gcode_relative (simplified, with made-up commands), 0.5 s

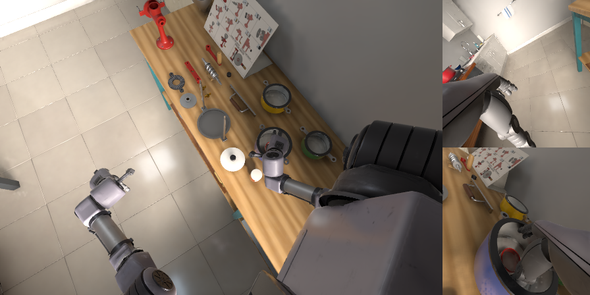R 179 -441 46, 2 -14 -99, 14 -98 14, 96, tips 10 -9 123, 28 122 116, 5 122 123, -11 40 66, -27 38 60. L 621 46 123, 0 0 -100, -100 0 0, 96, tips 15 12 123, 26 -105 124, 5 -106 125, -16 -106 122, -40 -102 103. Base. Camera 189 -45 971, 18 -28 -94, -84 -54 0

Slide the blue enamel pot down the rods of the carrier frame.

T1 G91 G1 X22.8 Y-6.8 Z79.1
T1 M100 (thumb) 0.1 -1.3 -0.5
T1 M100 (middle) 0.0 4.8 -3.0
